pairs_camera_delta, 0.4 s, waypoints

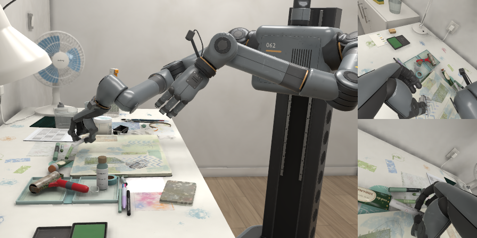R -317 78 1228, -5 97 24, -87 -16 46, 1, tips 16 32 107, 25 56 108, 6 44 64, -13 42 57. L -40 -51 1047, -55 45 70, 39 -61 69, 30, tips 17 -24 123, 26 -70 124, 6 -70 125, -15 -70 121. Camera 415, 5 -97 -23

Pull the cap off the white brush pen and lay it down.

R: position x=+1 y=-7 z=-2 rotation rx=-0.9 ry=+0.3 rz=-0.3 grip=-1 thumb thumb_x=+2 thumb_y=+5 thumb_z=-2 index index_x=+0 index_y=-5 index_z=-3 middle middle_x=+0 middle_y=+1 middle_z=-1 ring ring_x=+0 ring_y=+1 ring_z=-1 | L: grip=+1 thumb thumb_x=+0 thumb_y=+0 thumb_z=+0 index index_x=-1 index_y=+0 index_z=+0 middle middle_x=+0 middle_y=+0 middle_z=+0 ring ring_x=+0 ring_y=+0 ring_z=+0
